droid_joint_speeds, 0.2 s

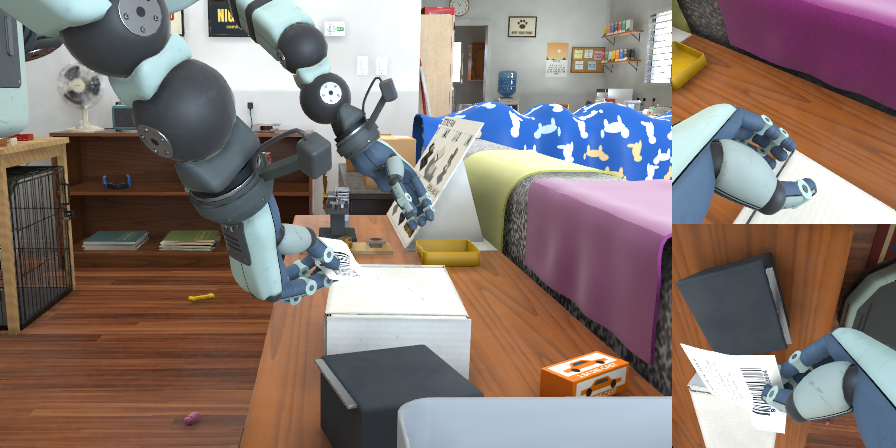R joints 125 56 25 110 13 -11 101, 521 -231 866, 68 69 -26, -29 -8 -95, 0, tips 13 34 104, 18 42 105, 3 44 104, -11 39 103. L joints 111 14 41 85 34 13 56, 644 90 862, 36 -60 -72, -57 -75 35, 29, tips 13 -18 104, 18 -60 105, 4 -60 105, -11 -61 102. Torso joints 688. Base. Camera 522 -810 1018, 1 98 -19, 100 -1 0

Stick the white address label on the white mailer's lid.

[-0.34, -0.58, 0.43, 0.17, -0.05, 0.69, 0.78, 1.00, -0.003, -0.005, 0.005, 0.000, 0.000, 0.000, 0.000, 0.000, 0.000, 0.000, 0.000, 0.000, 0.00, 0.00, 0.00, 0.01, 0.01, 0.01, 0.01, 0.64, 0.000, 0.000, 0.000, 0.000, 0.000, 0.000, 0.000, 0.000, 0.000, 0.000, 0.000, 0.000, 0.000, 0.000, 0.000, 0.00]
